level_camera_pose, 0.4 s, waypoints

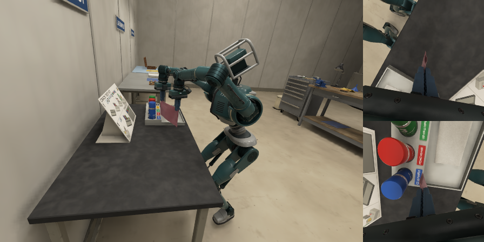R -113 350 1184, -1 100 -1, 86 1 52, 2. L 2 351 1002, 0 100 0, -85 1 -53, 2. Base. Camera 541, 3 40 92, 100 -8 0
R472588546499600499586501552002 L500588501500600500415501447002 B500500500

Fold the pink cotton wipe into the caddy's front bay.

R472588546499600499586501552001 L500588501500600501415501447001 B490491372
